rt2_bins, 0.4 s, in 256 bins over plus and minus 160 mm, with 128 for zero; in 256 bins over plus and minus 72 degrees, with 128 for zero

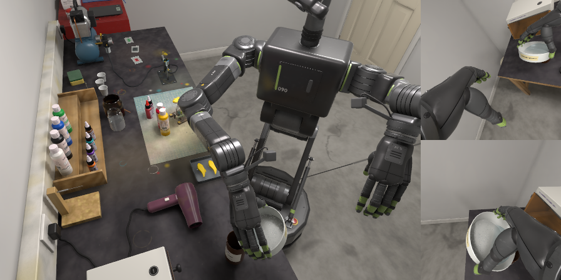R 622 80 171, -15 51 -85, 94 33 3, 96, tips 16 -23 117, 22 115 119, 5 115 121, -12 116 117, -28 106 101. L 489 262 299, 0 0 -100, -100 0 0, 96, tips 15 12 123, 21 -106 124, 4 -106 125, -13 -107 122, -28 -104 102. Camera 998 96 856, -63 -30 -72, -44 90 1

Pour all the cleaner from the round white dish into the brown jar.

0 129 127 129 130 129 128 0 128 128 128 128 128 128 128 128 128 128 128 128 128 128 128 128 128 128 128 128 128 0 128 128 128 128 128 128 128 128 128 128 128 128 128 128 128
